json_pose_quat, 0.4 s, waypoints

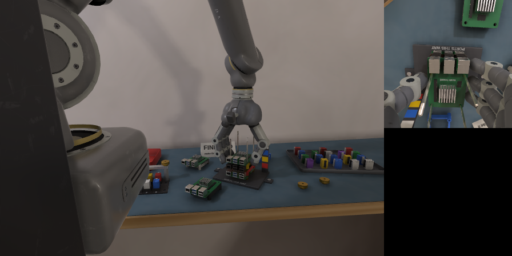R 427 -306 74, 1 3 -100, 51 86 3, 63, tips 0 -44 176, 30 42 178, 0 41 178, -30 41 178. Base. Camera -194 -197 310, 97 5 -23, 5 -100 -4
{"arm": {"position": [0.427, -0.306, 0.074], "rotation": [0.002, 0.263, 0.965, 0.015], "gripper": 0.063, "thumb": [0.000, -0.044, 0.176], "index": [0.030, 0.042, 0.178], "middle": [0.000, 0.041, 0.178], "ring": [-0.030, 0.041, 0.178]}, "base": [0.000, 0.000, 0.000]}

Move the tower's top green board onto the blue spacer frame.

{"arm": {"position": [0.427, -0.306, 0.090], "gripper": 0.046, "thumb": [0.000, -0.037, 0.175], "index": [0.030, 0.037, 0.177], "middle": [0.000, 0.037, 0.177], "ring": [-0.030, 0.037, 0.177]}}
